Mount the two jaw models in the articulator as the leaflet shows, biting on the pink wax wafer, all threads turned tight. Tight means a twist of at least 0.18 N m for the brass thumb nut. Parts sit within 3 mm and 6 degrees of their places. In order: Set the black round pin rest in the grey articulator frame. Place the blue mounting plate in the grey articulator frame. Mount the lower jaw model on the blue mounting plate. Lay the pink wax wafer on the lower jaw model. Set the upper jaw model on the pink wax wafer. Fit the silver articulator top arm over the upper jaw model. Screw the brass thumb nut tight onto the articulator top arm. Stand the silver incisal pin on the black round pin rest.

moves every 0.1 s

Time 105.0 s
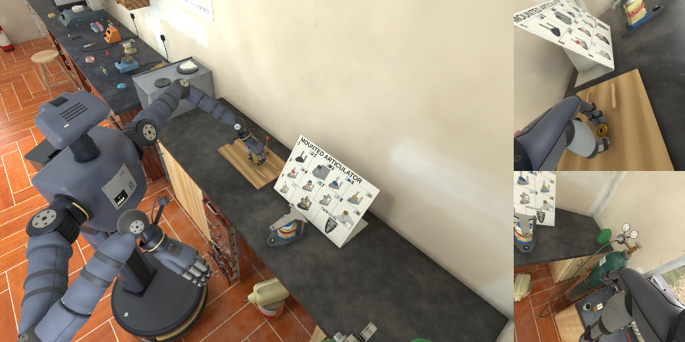C547 R452701346500600500595500470096t515488623i521606624m504606625r487607622l472604602e384680292 L499773527500600500412500547024t515472625i524434626m506433626r490460567l479461560e414681554

Lt500495500i500507500m500506500
Lt500499499i500503499m500502499
Lt501490497i499505498m500504498r500500498l500500499
Lt502480494i498508497m500508497r500500497l501500497
L500499500t502475491i498511496m499511495r500500497
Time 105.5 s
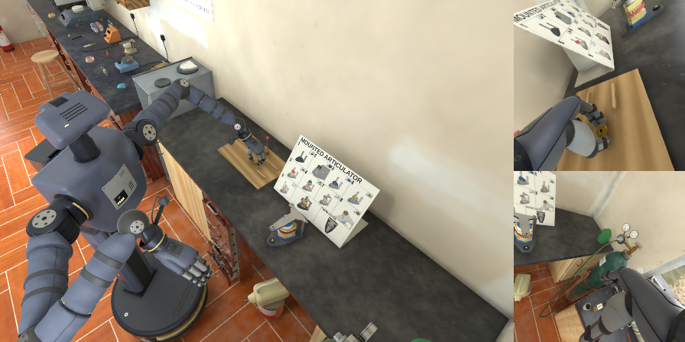C547 R452701346500600500595500470096t515488623i521606624m504606625r487607622l472604602e384680292 L499773527500600500412500547018t515470625i524438626m506436626r490460565l479461559e414681554

L500494500r500500497l501499497
L500489500500499500500i498512496m499512495r500500497
L500487500500492500500i498513496m500512495r500500497l500500498
L499486500501484500500t503478492r500500497l500500498
L500486499500480500500
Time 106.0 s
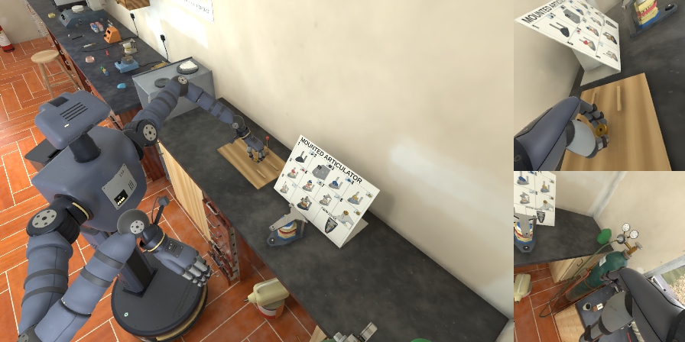C547 R452701346500600500595500470096t515488623i521606624m504606625r487607622l472604602e384680292 L499768527500600501407500536017t515469624i525438626m506436625r490460560l479460555e413677554

L501486498500480500500r500499497l500499498
L501487498500480500500e495497501
L502487497500478500500l500499498e495504502
L503484496499472500500r499499498l500499498
L504481495500468500500
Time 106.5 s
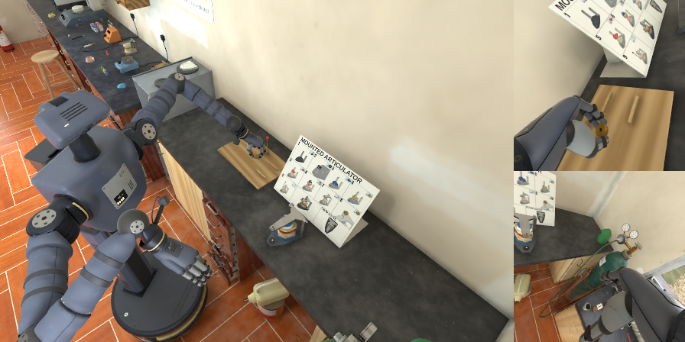C547 R452700346500600500595500470096t515488623i521606624m504606625r487607622l472604602e384679292 L499762526499600500400499501017t515469624i525438626m506436625r490459557l478459552e411674554

L505479494500466500500
L505479494500466500500r500498499
L504480494500466500500
L504480494500466500500
L504481494500466501500
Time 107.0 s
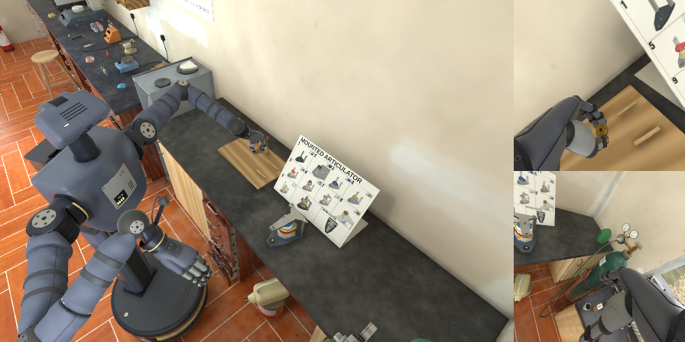C547 R452701346500600500595500470096t515488623i521606624m504606625r487607622l472604602e384680292 L502750523501600500423500437017t515469624i525438626m506436625r490457556l478458551e417684553

L504481494500466501500
L504481493500466501500
L504483493500469501500
L502488494500477501500
L501491496500483501500
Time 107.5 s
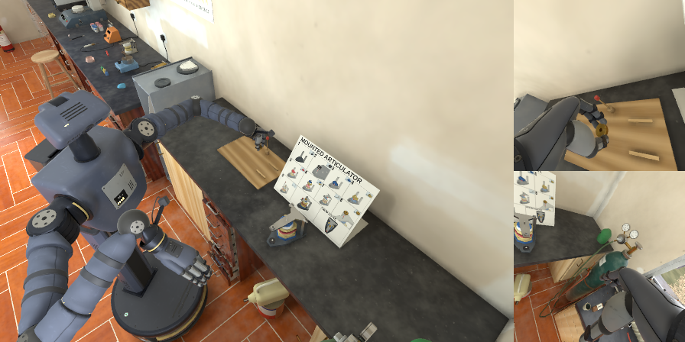C547 R452701346500600500595500470096t515488623i521606624m504606625r487607622l472604602e384680291 L504740519501600500469500405017t515469624i525438626m506436625r490457556l478458551e431699544

L502492497500485501500e516502489
L502492496500486501500e515486493
L502492497500486501500e515471495
L501492498500486500500e512469496
L501494499500488500500e510478495
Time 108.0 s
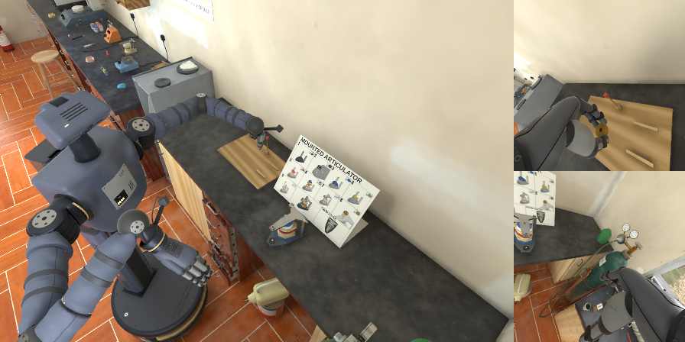C547 R452701346500600500595500470096t515488623i521606624m504606625r487607622l472604602e384680292 L505736518500600500496500400017t515469624i525438626m506436625r490457556l478458551e439691540

L500498500500492500500t504478492i497513495e507487496
L500500500500495500500
hold
L500501500
hold
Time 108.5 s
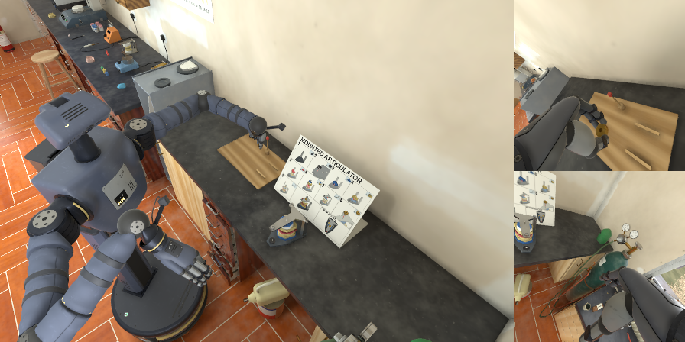C547 R452701346500600500595500470096t515488623i521606624m504606625r487607622l472604602e384680292 L505736518500600500505500400017t515469624i524439625m506437625r490457556l478458551e441688539

hold
hold
B500500496
B500500487
B500500473
R499500498 L500499498 B500500459
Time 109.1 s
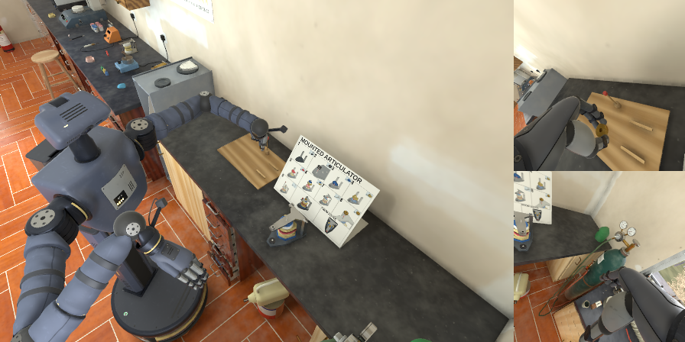C547 R450701344500600500594500467096t515488623i521606624m504606625r487607622l472604602e379680291 L507736515500600500502500400017t515469624i524439625m506437625r490457556l478458551e445688535

L500498497 B500500447
L500499497 B500500438
R499500499 L500499498 B500500431
B500500427
R499500500 B500500426
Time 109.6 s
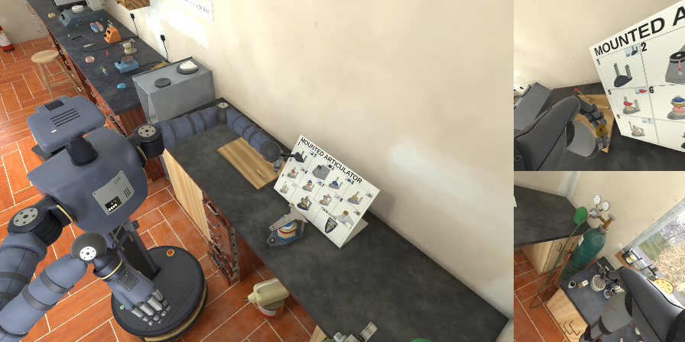C547 R426701322500600500583500445096t515488623i521606624m504606625r487607622l472604602e346680288 L524736473500600500477500403017t515469624i524439625m506437625r490457556l478458551e468688510

B500500427
B500500431
B500500437
B500500447
B500500458
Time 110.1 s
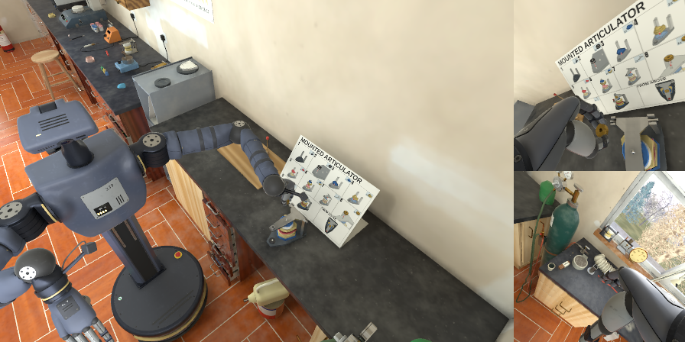C547 R398701308500600500567500426096t515488623i521606624m504606625r487607622l472604602e312680295 L530735429500600500454500411017t515469624i524439625m506437625r490457556l478458551e485688480

L500500502 B500500472
R501499501 B500500486
R502499501 L501501503
hold
R501500501 L500500501
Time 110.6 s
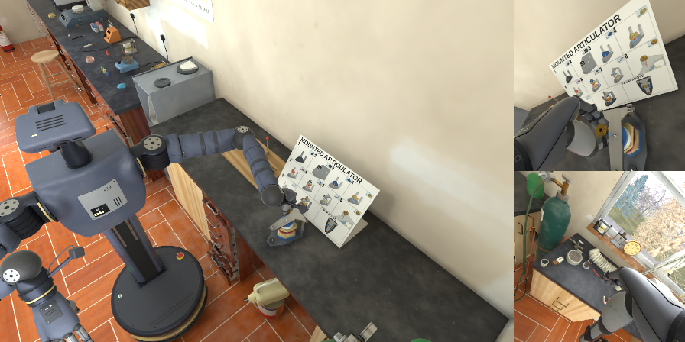C547 R392701306500600500563500423096t515488623i521606624m504606625r487607622l472604602e305680297 L530736421500600500449500414017t515469624i524439625m506437625r490457556l478458551e487688473

hold
L499499499500499500500
hold
hold
hold
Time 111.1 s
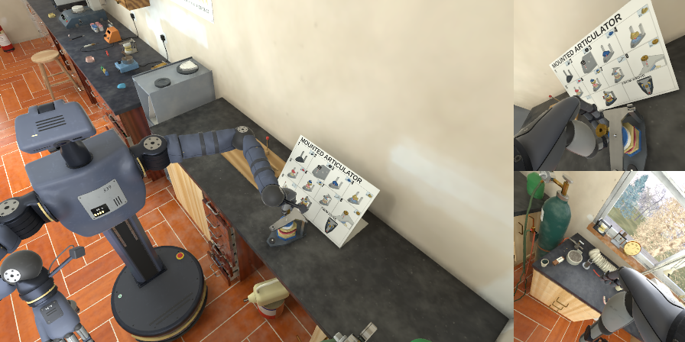C547 R392701306500600500563500423096t515488623i521606624m504606625r487607622l472604602e305680297 L530736421500600500450500413017t515469624i524439625m506437625r490457556l478458551e487688473

L500501500500498500500
L500502500500496500500e502496495
L500505499500492500500e503494492
L501507498500488500500e503496490
L501509499500486500500e504497487
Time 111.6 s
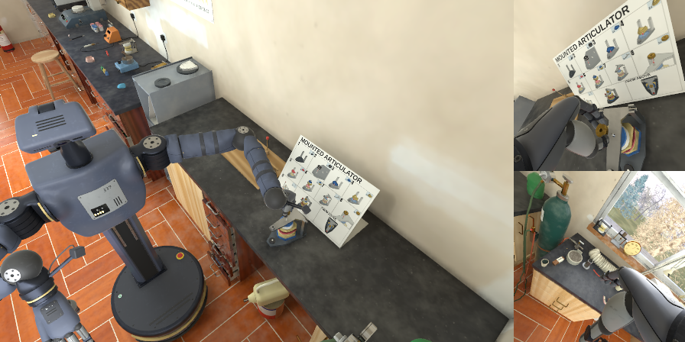C547 R392701306500600500563500423096t515488623i521606624m504606625r487607622l472604602e305680297 L530738420500600500460500408017t515469624i524439625m506437625r490457556l478458551e488686470

L501509499500486500500e503496489
L501507499500489500500i497514495e503498489
L501505499500492500500e502500492
L500503500500494500500e501499496
L500502500500496500500
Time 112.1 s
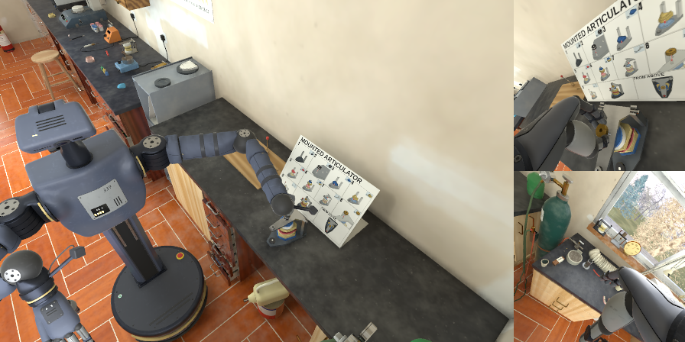C547 R392701306500600500563500423096t515488623i521606624m504606625r487607622l472604602e305680297 L531741420500600500479500402017t515469624i524439625m506437625r490457556l478458551e489685465

L500501500500498500500
L500501500
hold
hold
hold
L499503500
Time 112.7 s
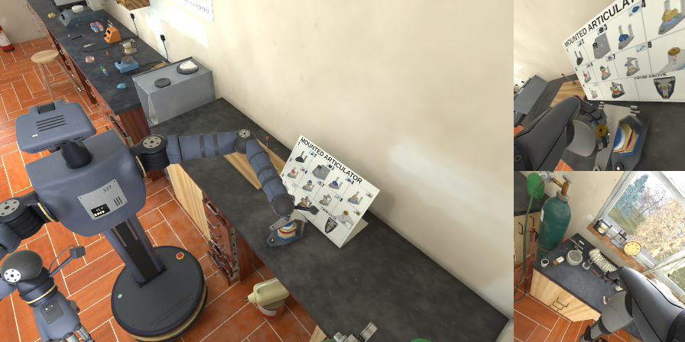C547 R392701306500600500563500423096t515488623i521606624m504606625r487607622l472604602e305680297 L531742420500600500480500402017t515469624i524439625m506437625r490457556l478458551e489686465

L499505500
L500505500
L500504500
L500503500
L500503500
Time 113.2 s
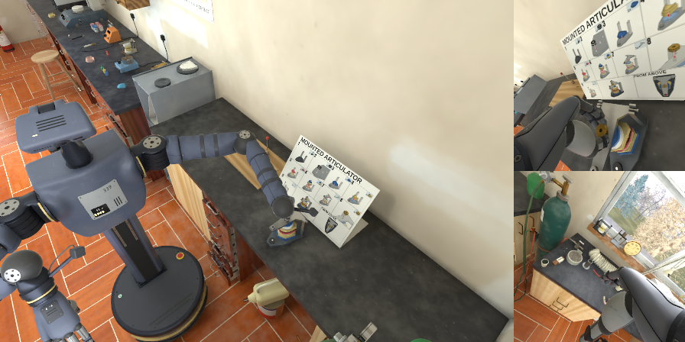C547 R392701306500600500563500423096t515488623i521606624m504606625r487607622l472604602e305680297 L531745420500600500480500402017t515469624i524439625m506437625r490457556l478458551e489686465

L500503501
L499504501
L500506500
L500505500
L500504500
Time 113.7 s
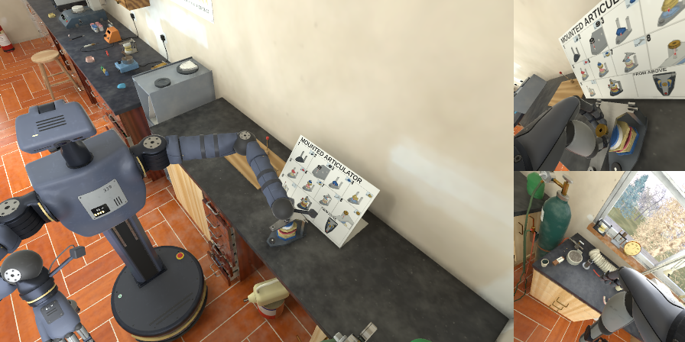C547 R392701306500600500563500423096t515488623i521606624m504606625r487607622l472604602e305680297 L531747420500600500480500402017t515470624i524439625m506437625r490457556l478458551e489687465

L500504500
hold
hold
hold
L500503500500511500500t503473490i497516494m500513495
L500503500500523500500t504472490
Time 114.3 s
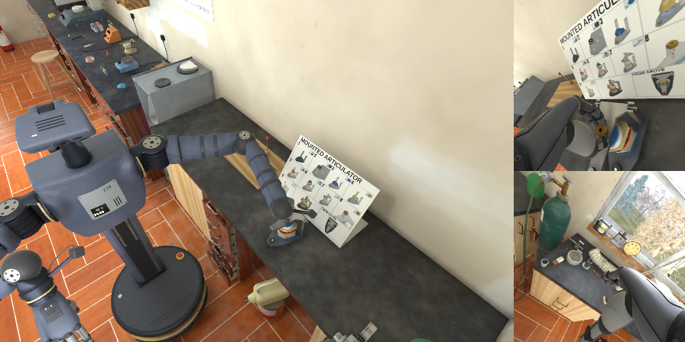C547 R392701306500600500563500423096t515488623i521606624m504606625r487607622l472604602e305680297 L531747420500600500475500403017t515470624i524439625m506437625r490457556l478458551e489687466

L500503500499536501500t503472489
L500503500500547501500i496517493
L500504500500552500500
L499504500500553500500m500513494
L499503500500553500500i498516494
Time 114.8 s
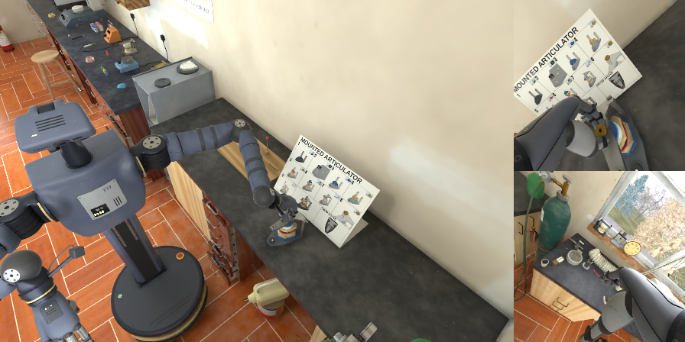C547 R392701306500600500563500423096t515488623i521606624m504606625r487607622l472604602e305680297 L531747420500600500412500453017t515470624i522439625m506437625r490457556l478458551e483686484

L499503500500553501500
L498503501500553501500
L498503501500552500500
L499503501499547500500
L499504501499541500500
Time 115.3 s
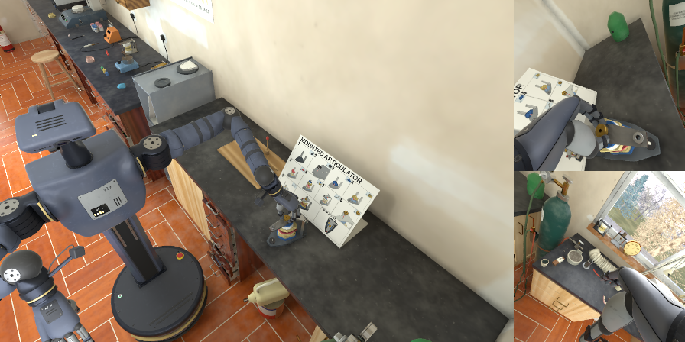C547 R392701306500600500563500423096t515488623i521606624m504606625r487607622l472604602e305680297 L530747420499600501410499544017t515470624i523439625m507437625r490457556l478458551e472684501

L499504501500538500500
L500503501500537500500
L500503502500536501500
L500504502500535500500
L500504501500537500500
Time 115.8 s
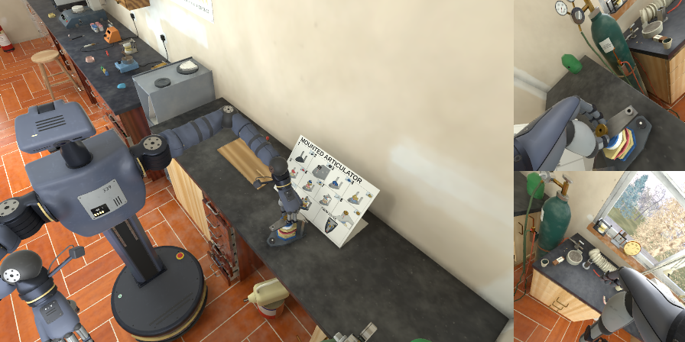C547 R392701306500600500563500423096t515488623i521606624m504606625r487607622l472604602e305680297 L530747420500600501458499591017t516470624i523439625m507437625r490457556l478458551e472684502

L500503501500539501500
L501503501500542501500
Re500500501 L501503501500548500500e522501468
L501503501500552500500
L501503501500553501500e525502452
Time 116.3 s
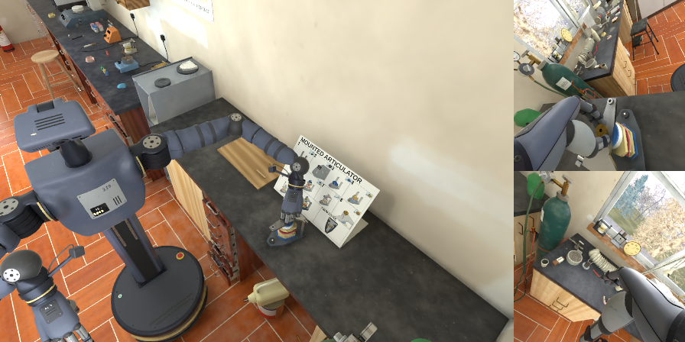C547 R392700306500600500563500423096t515488623i521606624m504606625r487607622l472604602e305680297 L530747420501600500538499593017t516470624i523439625m507437625r490457556l478458551e481685488

L501503501500553501500
L501503501500553500500
L501503500501553500500t501472489m499512495e515501446
L501503500501553500500
L502502500501547500500
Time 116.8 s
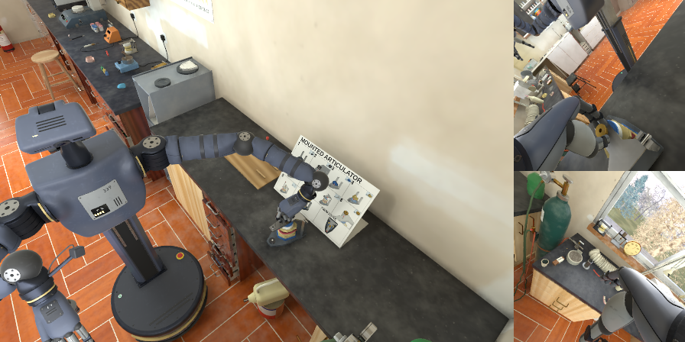C547 R392701306500600500563500423096t515488623i521606624m504606625r487607622l472604602e306681297 L530747420501600499598499520017t516470624i523439625m506437625r490457556l478458551e490686461

L501503500501537501500
L501503500501524501500
hold
hold
hold
L500500500t500485496i499508498m500506498
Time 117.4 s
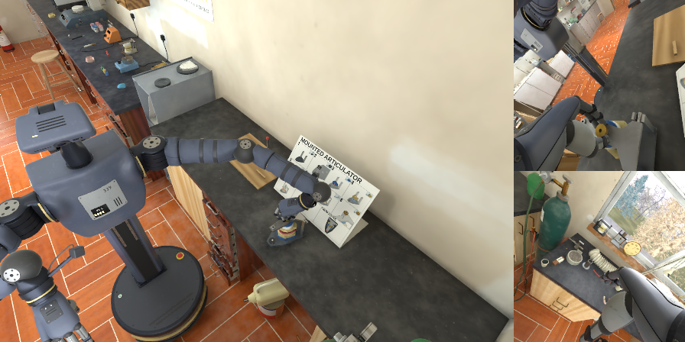C547 R392700306500600500563500423096t515488623i521606624m504606625r487607622l472604602e306681297 L531747420500600500599500484017t516470624i523439625m506437625r490457556l478458551e491687453

L500498500t501500500i500501500m500501500
Lt500501500i500499500m500499500
L500499500500499499500t500502500i500498500m500498500
L500499499500490499500t500503499i499497499m500497499
L500499499500478500500t500507499i500492499m500493499r500501502l500501501e499497510
